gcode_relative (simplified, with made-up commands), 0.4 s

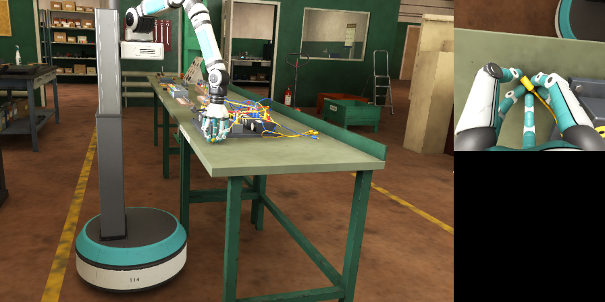R 334 -497 876, -6 -5 -100, 76 65 -8, 39, tips 0 -33 145, 16 -4 147, 14 20 146, -15 20 146, -15 -5 147. Base. Camera -41 -2034 1259, 26 93 -26, 96 -26 4

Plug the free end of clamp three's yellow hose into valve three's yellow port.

G91 G1 X0.0 Y0.0 Z0.0 A0.0 B0.0 C0.0 S48.2
M100 (thumb) 0.0 -8.6 2.5
M100 (index) -4.4 0.6 -1.7
M100 (middle) 1.2 1.0 -0.6
M100 (ring) 1.5 -1.8 -0.6
M100 (little) 4.4 0.5 -1.7
